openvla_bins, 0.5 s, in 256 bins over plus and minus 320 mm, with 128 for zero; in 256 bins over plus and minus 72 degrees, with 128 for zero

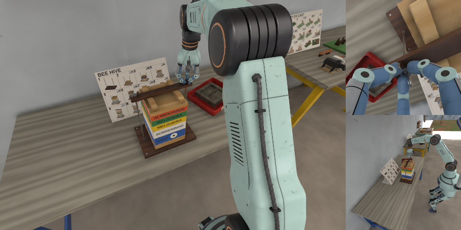R 63 -156 739, 0 67 74, -82 -42 38, 11, tips 0 -11 146, 13 7 146, -13 7 143. Base. Camera 1521, 0 -68 -74

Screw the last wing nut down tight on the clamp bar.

128 129 128 128 182 186 0 128 128 128 128 128 128 128 128 128 128 128 128
